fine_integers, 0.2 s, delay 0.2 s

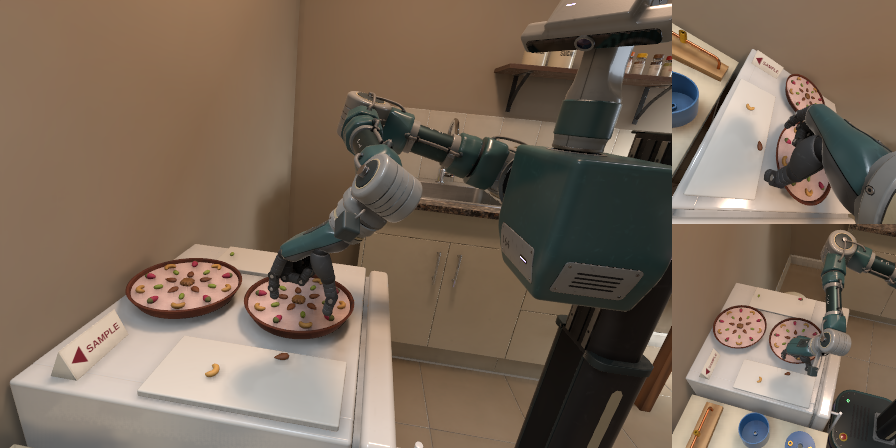R 449 120 139, 0 -1 -100, 97 -23 1, 52, tips 17 2 124, 15 93 126, 6 44 74, -10 40 66, -22 39 60. Base. Camera 369 579 432, 7 -94 -33, -99 -11 9
44896,12000,13906,24597,19367,-47,5189,1658,160,12391,1498,9338,12555,571,4361,7411,-1005,4026,6588,-2169,3866,5952,0,0,0

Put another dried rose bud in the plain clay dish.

41996,16100,15597,22263,22112,25,5381,1486,8,12453,1507,9329,12566,619,4368,7366,-960,4035,6609,-2147,3867,5952,5,-11,-2
